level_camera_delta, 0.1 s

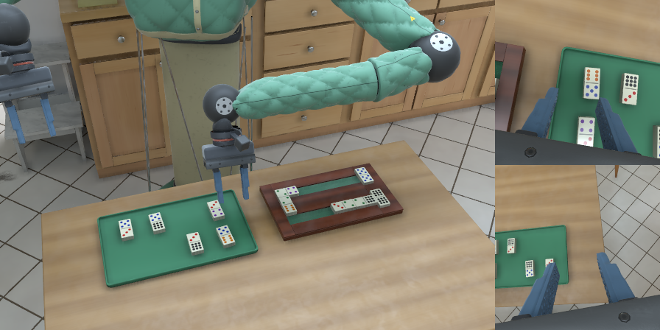R -408 645 836, 23 84 -50, -91 0 -42, 47. L -26 851 878, 11 88 -47, -97 0 -24, 47. Camera 1809, 0 65 76, 100 -1 0

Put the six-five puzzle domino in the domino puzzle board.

R499500500 L472520491500486500500
